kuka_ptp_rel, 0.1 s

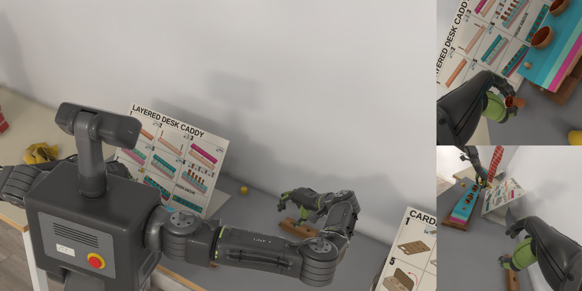R joints 90 85 -99 85 149 -63 -80, 438 -398 174, 12 33 -94, 46 81 35, 50, tips 15 14 125, 24 80 126, 7 79 126, -10 40 66, -21 39 59. L joints 32 57 -50 125 26 -57 24, 463 202 62, 30 14 -94, -80 57 -17, 21, tips 15 -26 124, 24 -60 125, 6 -63 125, -10 -40 59, -21 -39 54. Torso joints 462. Base. Camera -853 -616 1300, 78 28 -57, 36 -93 4

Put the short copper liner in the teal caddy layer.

R: GRIP(50.4)
L: PTP_REL {A1 1.58, A2 0.07, A3 0.63, A4 1.24, A5 1.83, A6 -2.08, A7 -0.20}
L: GRIP(6.4)
L: SET_ring({ring_x 0.1, ring_y -0.9, ring_z -1.1})
